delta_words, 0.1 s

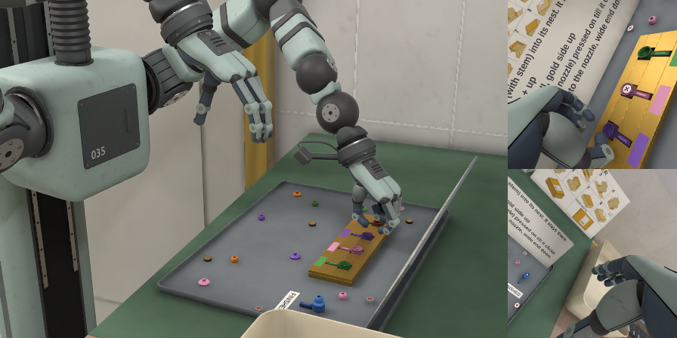R -30 271 846, 0 100 0, 84 0 -55, 81, tips 13 -10 103, 18 89 104, 3 90 105, -11 90 102. L 188 521 1050, 0 100 0, -67 0 74, 10, tips 15 -23 91, 14 -55 92, 6 -36 62, -8 -34 55. Base. Camera 549, 0 36 93, 100 1 0

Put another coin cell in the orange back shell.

R right 0 L right 25 down 2 away 43 ccw 4 close 1t500500500i500500500m500500500r500500499 B500500500
